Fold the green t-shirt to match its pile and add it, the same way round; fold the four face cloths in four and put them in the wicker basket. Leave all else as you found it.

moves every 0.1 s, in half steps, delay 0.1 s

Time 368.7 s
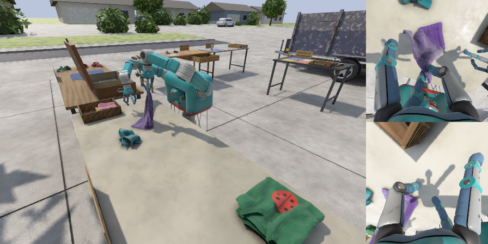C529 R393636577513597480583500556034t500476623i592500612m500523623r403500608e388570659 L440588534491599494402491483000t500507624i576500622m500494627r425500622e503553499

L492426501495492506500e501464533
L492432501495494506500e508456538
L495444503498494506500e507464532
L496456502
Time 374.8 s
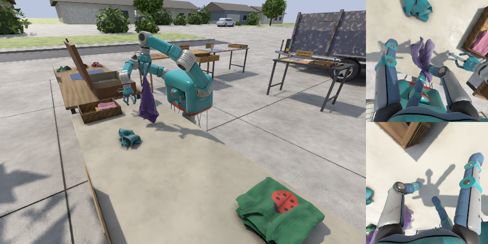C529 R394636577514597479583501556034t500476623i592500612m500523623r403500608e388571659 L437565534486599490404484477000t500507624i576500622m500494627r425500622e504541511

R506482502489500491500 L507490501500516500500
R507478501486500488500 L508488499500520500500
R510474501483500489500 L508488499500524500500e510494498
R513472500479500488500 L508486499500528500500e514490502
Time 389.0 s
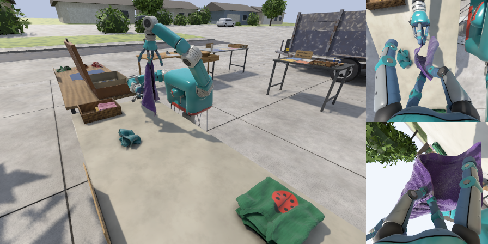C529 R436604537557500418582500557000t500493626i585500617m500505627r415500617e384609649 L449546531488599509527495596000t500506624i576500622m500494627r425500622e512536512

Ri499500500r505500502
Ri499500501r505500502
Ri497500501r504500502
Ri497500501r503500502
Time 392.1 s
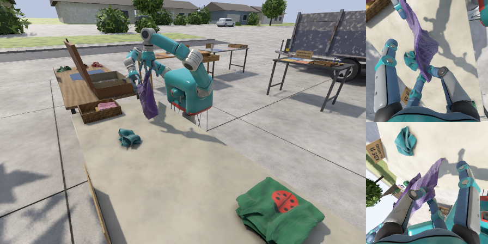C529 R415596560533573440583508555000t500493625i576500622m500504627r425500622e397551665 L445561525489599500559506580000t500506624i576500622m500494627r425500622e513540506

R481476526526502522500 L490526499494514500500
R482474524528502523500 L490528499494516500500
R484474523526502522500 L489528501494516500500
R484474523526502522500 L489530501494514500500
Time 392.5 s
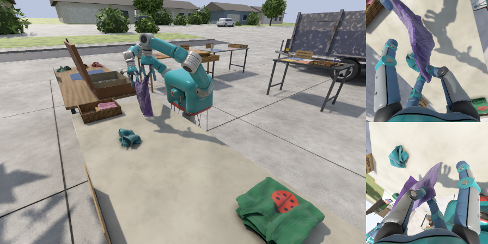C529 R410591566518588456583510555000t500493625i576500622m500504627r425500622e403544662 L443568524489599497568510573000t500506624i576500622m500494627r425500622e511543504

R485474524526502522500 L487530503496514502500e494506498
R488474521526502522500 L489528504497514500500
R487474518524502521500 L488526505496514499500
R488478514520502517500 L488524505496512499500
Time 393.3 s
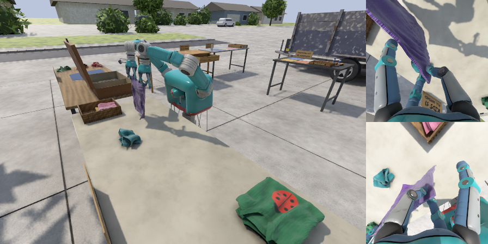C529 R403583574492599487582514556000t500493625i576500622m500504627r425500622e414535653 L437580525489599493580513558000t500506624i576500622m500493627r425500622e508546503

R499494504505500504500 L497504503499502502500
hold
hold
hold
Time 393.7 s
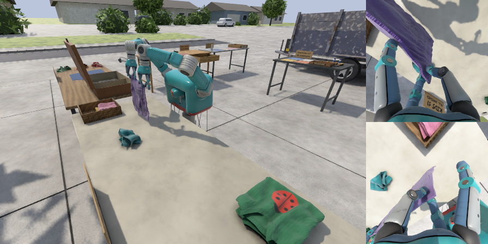C529 R403582575489599492581514556000t500493625i576500622m500504627r425500622e416534652 L436582526488599492581514556000t500506624i576500622m500493627r425500622e507547503

hold
hold
hold
hold
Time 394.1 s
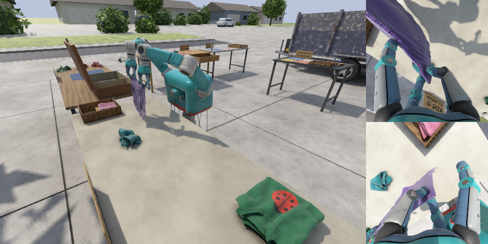C529 R403582575489599491581514556000t500493625i576500622m500504627r424500622e416534652 L436581526488599492581515556000t500506624i576500622m500493627r425500622e507547503

hold
hold
hold
hold
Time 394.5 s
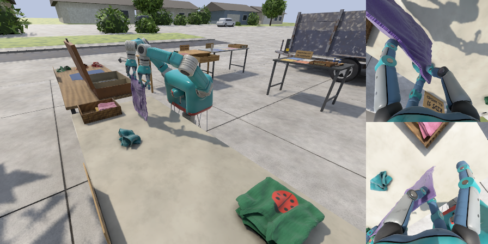C529 R403582575489599491581514556000t500493625i576500622m500504627r424500622e416534652 L436581526488599492581515556000t500506624i576500622m500493627r425500622e507547503

hold
hold
hold
hold
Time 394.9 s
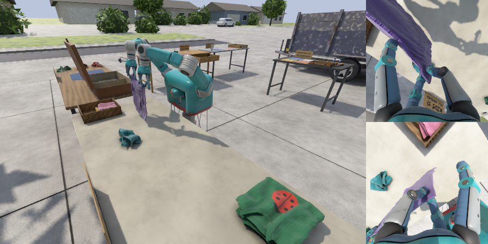C529 R403582575489599491581514556000t500493625i576500622m500504627r424500622e416534652 L436581526488599492581515556000t500506624i576500622m500493627r425500622e507547503

hold
hold
hold
hold
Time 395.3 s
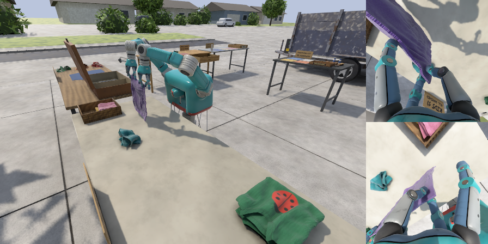C529 R403582575489599491581514556000t500493625i576500622m500504627r424500622e416534652 L436581526488599492581515556000t500506624i576500622m500493627r425500622e507547503

hold
hold
hold
hold
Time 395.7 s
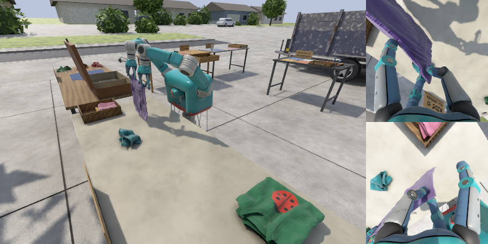C529 R403582575489599491581514556000t500493625i576500622m500504627r424500622e416534652 L436581526488599492581515556000t500506624i576500622m500493627r425500622e507547503

hold
hold
hold
hold
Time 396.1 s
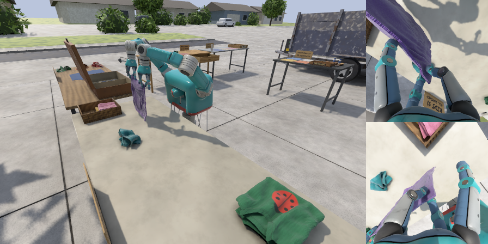C529 R403582575489599491581514556000t500493625i576500622m500504627r424500622e416534652 L436581526488599492581515556000t500506624i576500622m500493627r425500622e507547503

hold
hold
hold
hold
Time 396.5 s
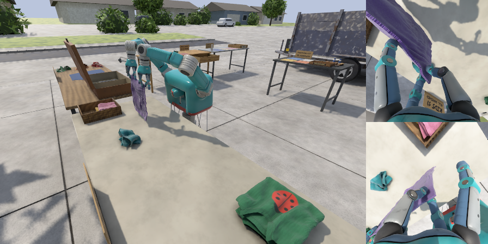C529 R403582575489599491581514556000t500493625i576500622m500504627r424500622e416534652 L436581526488599492581515556000t500506624i576500622m500493627r425500622e507547503

hold
R502500501 L502500501
R503506503 L503506503
R505514504 L507514504
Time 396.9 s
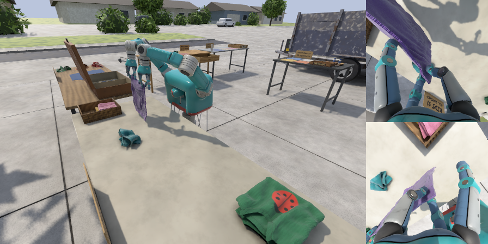C529 R403582575489599491581514556000t500493625i576500622m500504627r424500622e416534652 L436582526488599492581515556000t500506624i576500622m500493627r425500622e507547503

R506520505 L510520506
R512526507 L514524509
R517530511 L518526513501500498500
R526528519501500498500 L526526519
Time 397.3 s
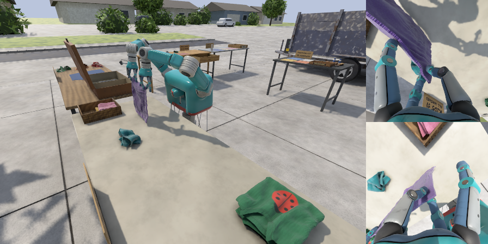C529 R404587576489599492581514556000t500493625i576500622m500504627r424500622e415534653 L438586527488599492581515556000t500506624i576500622m500493627r425500622e508548501

R535524524503500497500 L535524524503500497500
R541524526503500497500 L539524528502500494500
R541524529503500497500 L541524529502500494500e516498493
R539526528505500494500 L539526528505500494500e516498493
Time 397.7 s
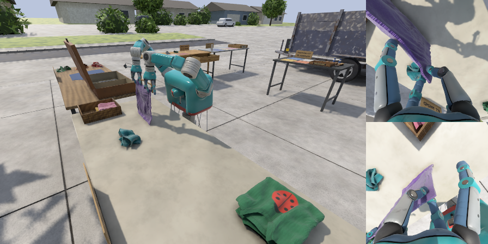C529 R411593581491599493582512557000t500493625i576500622m500504627r424500622e415534657 L444592531490599493582512557000t500506624i576500622m500493627r425500622e511549498

R536528525505500494500 L536528525505500494500
R535532524505500494500 L533532523505500494500
R535534524505500491500 L533534523505500494500
R533536523505500491500 L533534523505500491500
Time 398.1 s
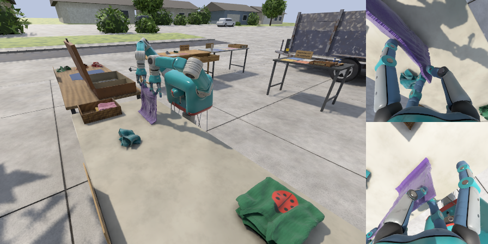C529 R419600586495600496582507557000t500493625i576500622m500504627r424500622e414534659 L452600537495600497582506557000t500506624i576500622m500493627r425500622e514550496

R532536521505500494500 L533534523505500491500
R529536522505500494500e498502499 L530536523505500494500
R529538522505500491500e500502497 L530536520505500494500
R530536520504500493500e497504495 L529536519505500494500
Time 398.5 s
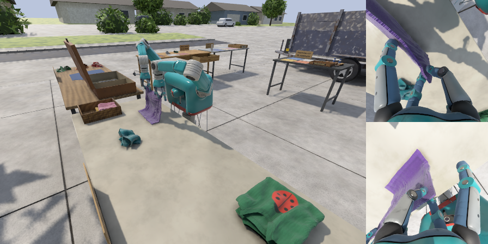C529 R426609591500600500582500557000t500493625i576500622m500504627r424500622e413534660 L459608542500600500582500557000t500506624i576500622m500494627r425500622e514552495

R529538519505500494500 L527538520505500494500
R526536519505500494500 L526536519505500494500
R521532515504500495500 L523532516505502494500e494508498
R518526513504500495500 L518524513502500494500
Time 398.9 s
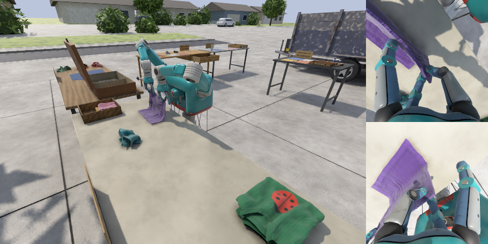C529 R432617595506600503582493557000t500493625i576500622m500504627r424500622e412536658 L465617546505600504582493557000t500506624i576500622m500494627r425500622e513555493

R515518510 L514518509501500496500
R508512506501500498500 L509512505
R505506504 L507506504
R503502503 L503502503
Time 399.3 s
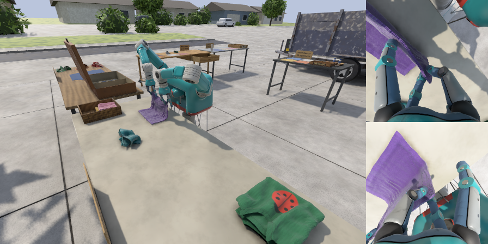C529 R435622597508600505582490557000t500493625i576500622m500504627r424500622e411536657 L468621548508600506582490556000t500506624i576500622m500494627r425500622e512556493

hold
hold
hold
R500498500500500497500 L500498500501500498500
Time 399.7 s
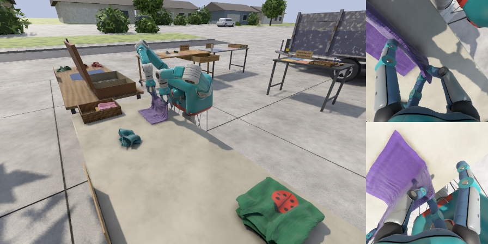C529 R435623598508600506582490557000t500493625i576500622m500504627r424500622e411537656 L468622548508600506582490557000t500506624i576500622m500494627r425500622e512556493

R497500497502500494500 L497500497503500497500
R491504495506500492500 L490504494505500494500
R486508491508500491500 L485508490508500491500
R482512487509500486500 L480512486509500486500
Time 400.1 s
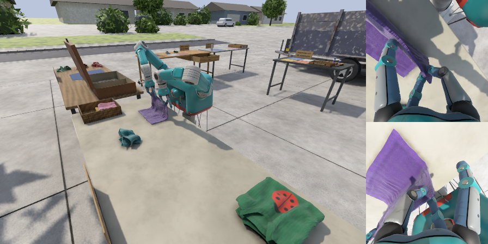C529 R434624597512599508581485556000t500493625i576500622m500504627r424500622e410538655 L467623547512599508581486556000t500506624i576500622m500494627r425500622e511557492

R476516485510500485500 L476516482511500483500
R473520482511500483500 L471522481513500482500
R471524481513500482500 L470528480513500482500
R471530481513500482500 L470530480511500483500e467534501
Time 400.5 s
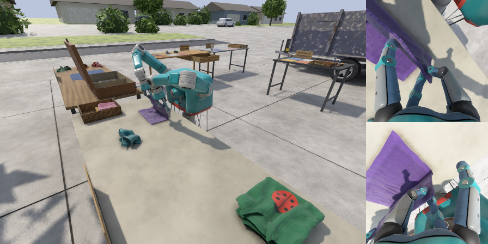C529 R428628593524596516578471555000t500493625i576500622m500504627r424500622e404545650 L461628543524596517579470554000t500506624i576500622m500494627r425500622e506564491

R470532483511500483500 L468532479511500483500e468532504
R471534481511500483500 L468534479511500483500
R471536481510500485500 L470536480510500485500
R470540480510500485500 L470540480510500485500
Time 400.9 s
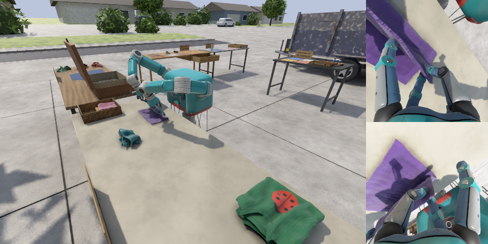C529 R422636589537590525574455551000t500494625i576500622m500504627r424500622e399556643 L454635539537590525574456551000t500506624i576500622m500494627r425500622e499572492

R470542483510500485500 L470542480512500486500
R473542482509500486500 L471542481510500488500
R473540482509500489500 L474540481507500488500
R478534486508498491500 L479534485506500490500
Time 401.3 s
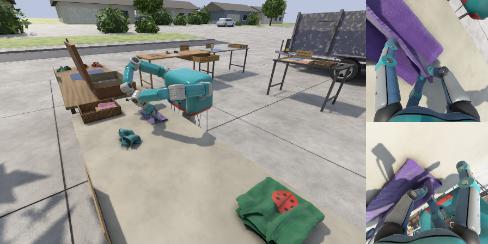C529 R416645585546583531568444547000t500494625i576500622m500504627r424500622e395568635 L448645534546583532568444547000t500506624i576500622m500494627r425500622e491582494

R483528489506500492500 L482526487505500494500
R490518494504500495500 L488516493503500497500
R494508498 L495510496501500498500
R498502499500500500500
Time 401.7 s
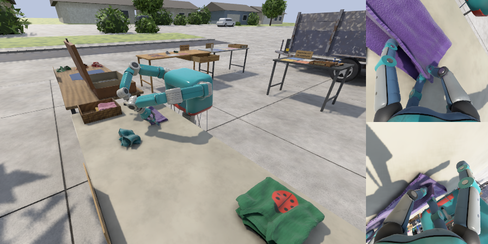C529 R412651583550579535565439545000t500494625i576500622m500504627r424500622e394577629 L444650532550579535565439545000t500506624i576500622m500494627r425500622e486589496

L500498500
hold
hold
hold
Rt500514490i505500498m500479486r495500498 Lt500488492i505500497m500522486r494500497
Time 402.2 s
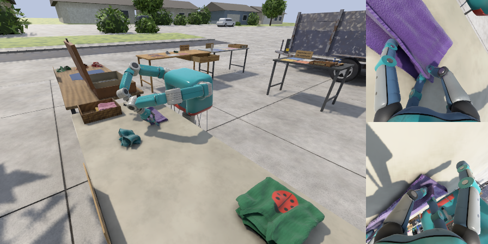C529 R412652583550579535565439545000t500494625i576500622m500504627r424500622e394578629 L444651532550579535565439545000t500506624i576500622m500494627r425500622e486590497

Rt500500496i514500492m500498494r486500492 Lt500501497i514500492m500504493r488500494
Rt500491498i515500490m500512497 Lt500509499i514500492m500491496r482500489
Rt500489499i514500490m500513496r487500491 Lt500511500i511500493m500489496
Rt500489500i509500493m500513497r490500492 Lt500511501i509500493m500488497r490500493
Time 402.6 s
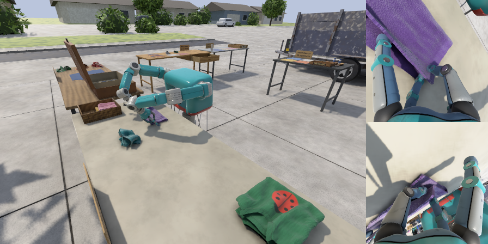C529 R412652583550579535565439545006t500489623i588500615m500509624r413500615e394578629 L444651532550579535565439545007t500511622i588500615m500491623r411500615e486590497

Rt500495500i507500495m500507499 Lt500504501m500493500r494500495
Rt500499500i503500498m500502500 Li505500495m500498501r497500497
Rt500501500i502500499m500499501 Lt500499500
Rm500499501r499500499
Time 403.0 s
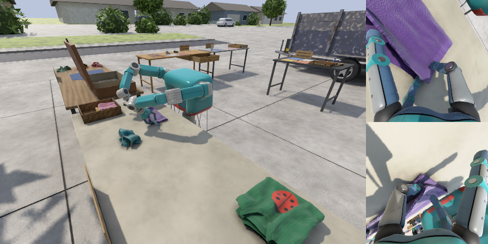C529 R412652583550579535565439545022t500482623i596500609m500517622r405500609e394578629 L444651532550579535565439545022t500518624i595500610m500483623r404500609e486590497

R500496500 L500498500
R488494493495500506500 L489494491495500506500i501500500
R474490481488500514500e507484495 L476492482490500512500i500500501
R467488477487500518500 L467490477489500517500i500500501
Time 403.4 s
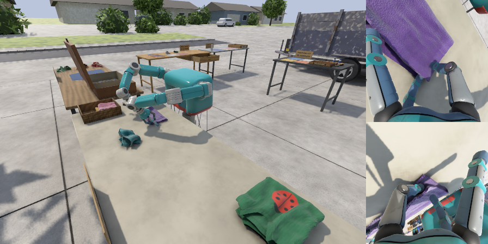C529 R410651581548581533567442547021t500483623i595500609m500517623r404500608e395577629 L442650530547582533567442547020t500517623i597500608m500483623r404500608e486590497

R467490477489500517500 L465490476487502518500
R470488480489500517500 L468486479487500518500
R477478484487500518500 L476480485489500517500i501500499
R483468489487500518500 L486470488489500517500e511464499
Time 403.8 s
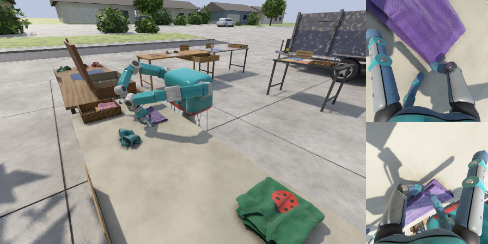C529 R402649576537590525573455551021t500483623i595500609m500517623r404500608e396574628 L434648525536590526574456551020t500517623i595500610m500483623r404500608e485587498

R490464494490500515500 L491464492489500517500
R494474498494500510500 L494474498
L500490500497500503500
L500496500
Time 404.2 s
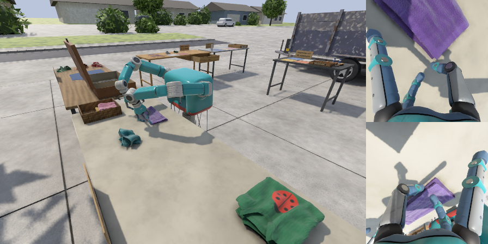C529 R400644575528594519577466554021t500483623i595500609m500517623r404500608e397567631 L432643524528594520577466553020t500517623i595500610m500483623r404500608e487580498

hold
Rt500496500m500505500 Lt500504500m500496500
Rt500488500m500512500 L503494500502498501500t500510500m500490500
R503496503497498500500m500512500 L504490495502494501500t500509500
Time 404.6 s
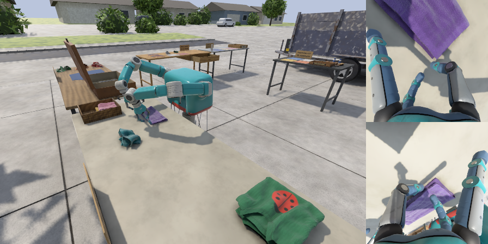C529 R400644575528594519577466554024t500481623i595500609m500519623r404500608e397567631 L432643523528594520577466554024t500519623i595500610m500482623r404500608e487580498

R505494504497494500500 L506484492504488501500
R503492505496490502500 L509476489507482501500
R505492507494488500500 L513470482508476499500
R506490508492486501500 L514466478510472501500
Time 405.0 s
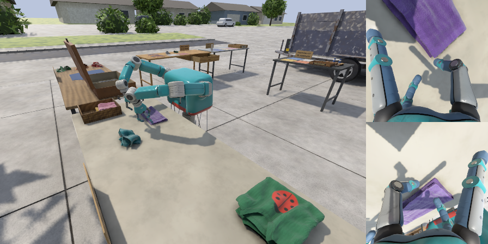C529 R400643575526595519574468559044t500471623i595500609m500529623r404500608e397566632 L433639521525593526571464560040t500527623i595500610m500474623r404500608e490579496

R507488511490482502500 L513466475512470502500
R508488512490480502500 L513466475512470502500
R510488513490478502500 L513468472512470502500
R510490516490476502500 L512470471512470502500
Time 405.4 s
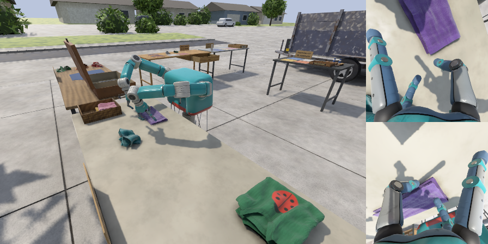C529 R402642577523596515565473571045t500471623i595500609m500529623r404500608e396564636 L436632516516591539557459572040t500527623i595500610m500474623r404500608e498577490

R511490515487476503500 L513474469513470500500
R510490513487476503500 L516474469511470499500
R512492513489476504500 L514478468510470501500
R512494513487474503500 L513480466512470502500
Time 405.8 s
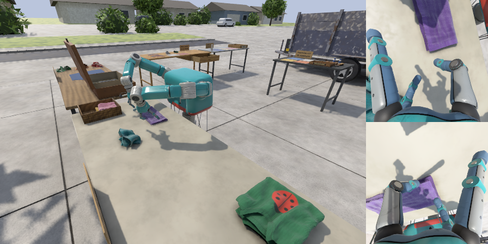C529 R403640580519598511552481584045t500471623i595500609m500529623r404500608e395561642 L438627509506587549540453579040t500527623i595500610m500473623r404500608e506577485

R514496512489474501500e500490518 L515482463512470502500e538496485
R515496513490474502500e500492516 L515482460512470502500
R518496513492470504500e500494516 L515482458512470502500
R518498513492470504500 L515484455510470501500
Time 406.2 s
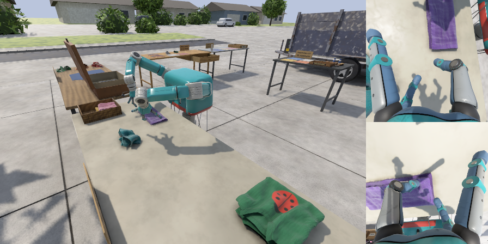C529 R406640583515599506534489594045t500471623i595500609m500529623r404500608e395559646 L440623501492582557522446581040t500527623i595500610m500473623r404500608e515577482

R520500514492470504500 L513484453510470501500
R521500515491468505500 L512484455512470502500
R521502515491468505500 L512486455512470502500
R522502514493470505500 L510488454512470502500
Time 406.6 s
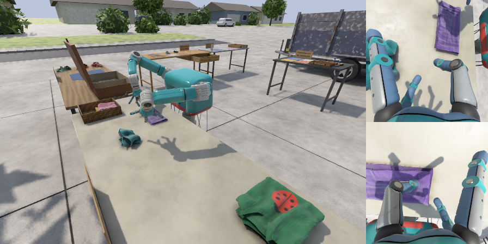C529 R410640585511599502510496599045t500471623i595500609m500529623r404500608e395559650 L443621491478577560503439579040t500527623i595500610m500473623r404500608e523578479

R521504515493470505500 L509490455512470502500
R520504514492470504500 L508492457510470501500
R520504514492468504500 L505494460510470501500
R518504513492468504500 L502496460512470502500
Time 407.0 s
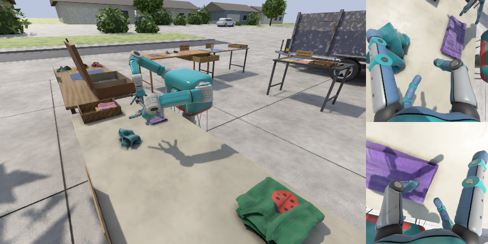C529 R415642588508600499487502599045t500471623i595500609m500529623r404500608e394558652 L444619480464571560486432572040t500527623i595500610m500473623r404500608e529579478

R517506511492470504500 L502498463512470502500
R515506510492470504500 L500500463512470502500e517500499
R511506509492472504500 L497502466512470502500
R508508506493474505500e499500504 L496504465510470501500
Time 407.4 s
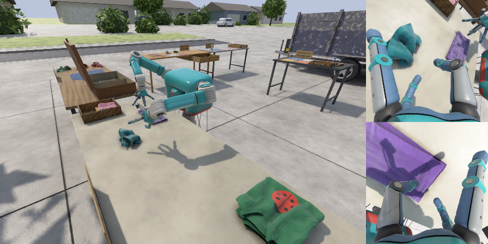C529 R418643590506600494464508593045t500471623i595500609m500529623r404500608e393559655 L443619472450566556472426561040t500527623i595500610m500473623r404500608e533580477

R506512505496480502500 L494506464510468501500
R506514502499488502500 L494508464512470502500
R503516503500492500500 L493510465512470502500
R503518503500492500500 L490512465512470502500
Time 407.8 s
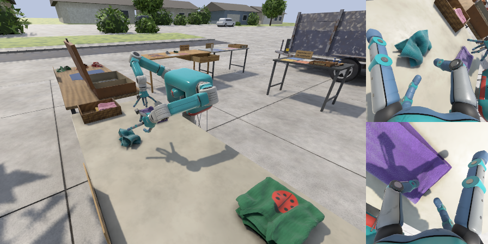C529 R419647591505600492452509587045t500471623i595500609m500529623r404500608e393560655 L441621464437561549460421546040t500527623i595500610m500473623r404500608e536582476

R503518503499492502500 L489512467512470502500
R502516501499494502500 L488512471510470501500
R502512501500496500500 L489512475507474501500
R502508501 L491510479507480501500
